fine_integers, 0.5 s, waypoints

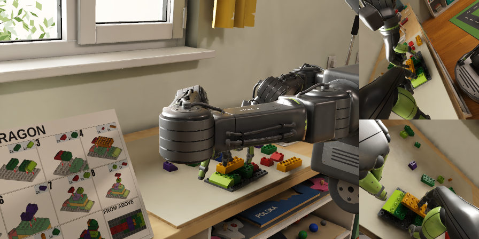R 359 56 76, -15 -1 -99, 99 7 -15, 28, tips 15 16 124, 15 76 125, 6 43 74, -10 40 66, -21 39 60. L 329 201 94, 1 0 -100, -18 98 0, 72, tips 15 12 123, 15 -105 124, 7 -44 74, -10 -40 66, -22 -39 60. Base. Camera -398 1085 558, 67 -69 -28, -70 -71 6
35902,5597,7608,-20661,-22154,1693,2842,1507,1628,12416,1519,7596,12524,623,4344,7424,-962,4006,6608,-2106,3871,5992,32885,20139,9372,-2846,31194,-6,7150,1521,1205,12305,1527,-10538,12360,650,-4352,7397,-1020,-4003,6584,-2172,-3877,5981,0,0,0

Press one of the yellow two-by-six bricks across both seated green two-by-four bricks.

35625,5564,5560,-20397,-22267,1966,3241,1515,1637,12413,1608,8379,12617,621,4333,7361,-967,4095,6579,-2082,3865,5997,32848,20150,9387,-2848,31209,-9,7155,1526,1260,12260,1531,-10543,12358,649,-4352,7340,-1034,-4112,6435,-2145,-3871,5986,54,-25,5
